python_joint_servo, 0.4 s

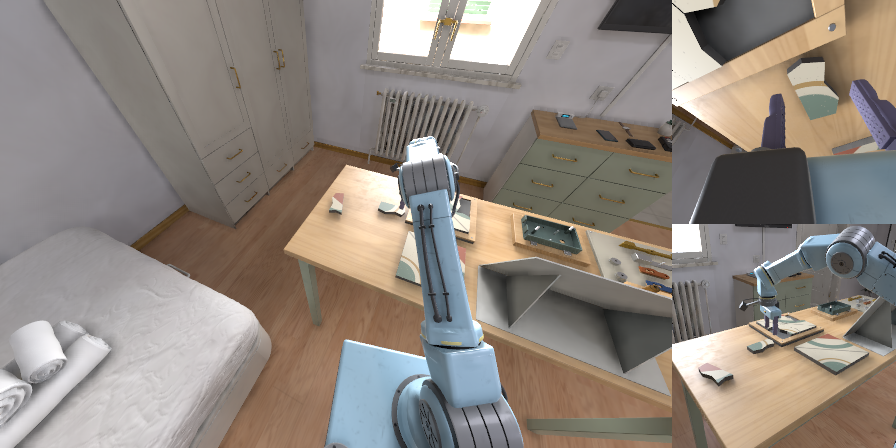R joints -18 58 -29 63 4 77 83, 717 57 75, 0 -2 -100, -92 40 -1, 60. Torso joints 534. Base. Camera 16 201 659, 65 14 -75, 21 -98 0
arm.servo_j([-0.320, 1.014, -0.506, 1.095, 0.077, 1.338, 1.441])
arm.gripper.move(0.060)
torso.move(0.534)
base.move(0.000, 0.000, 0.000)

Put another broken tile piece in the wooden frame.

arm.servo_j([-0.325, 1.056, -0.394, 1.018, 0.007, 1.338, 1.167])
